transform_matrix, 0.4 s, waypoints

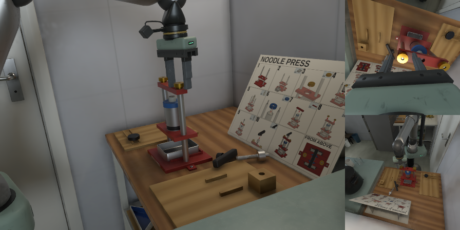R 538 -208 242, 0 0 -100, 1 100 0, 53. Base. Camera 10 -795 395, 61 73 -29, 74 -66 -10
matrix: -1.000 0.013 -0.002 0.538 0.013 1.000 0.000 -0.208 0.002 0.000 -1.000 0.242; gripper: 0.053
base: 0.000 0.000 0.000

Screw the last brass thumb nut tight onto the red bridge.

matrix: -1.000 0.008 -0.002 0.538 0.008 1.000 0.000 -0.207 0.002 0.000 -1.000 0.242; gripper: 0.004
